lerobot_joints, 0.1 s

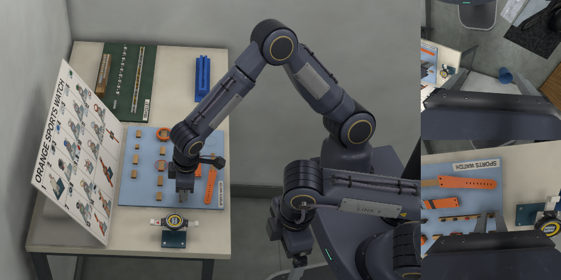R joints -3 41 1 93 -27 51 36, 508 -189 34, 0 0 -100, 25 97 0, 18. L joints -20 8 0 86 -19 93 19, 400 198 321, 0 0 -100, 0 100 0, 110. Torso joints 540. Base. Camera 763 766 1384, -21 -63 -75, -97 25 6
{"right_j1.pos": -2.8, "right_j2.pos": 40.8, "right_j3.pos": 1.1, "right_j4.pos": 92.8, "right_j5.pos": -27.1, "right_j6.pos": 50.9, "right_j7.pos": 36.5, "right_grip.pos": 17, "left_j1.pos": -19.7, "left_j2.pos": 7.9, "left_j3.pos": -0.5, "left_j4.pos": 86.2, "left_j5.pos": -18.8, "left_j6.pos": 92.7, "left_j7.pos": 19.5, "left_grip.pos": 100, "t1.pos": 539.8, "forward.pos": 0.0, "left.pos": 0.0, "turn_left.pos": 0.0}

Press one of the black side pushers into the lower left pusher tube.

{"right_j1.pos": -2.6, "right_j2.pos": 41.2, "right_j3.pos": 1.0, "right_j4.pos": 92.9, "right_j5.pos": -27.2, "right_j6.pos": 50.3, "right_j7.pos": 36.5, "right_grip.pos": 17, "left_j1.pos": -19.7, "left_j2.pos": 7.9, "left_j3.pos": -0.5, "left_j4.pos": 86.2, "left_j5.pos": -18.8, "left_j6.pos": 92.7, "left_j7.pos": 19.5, "left_grip.pos": 100, "t1.pos": 539.8, "forward.pos": 0.0, "left.pos": 0.0, "turn_left.pos": 0.0}
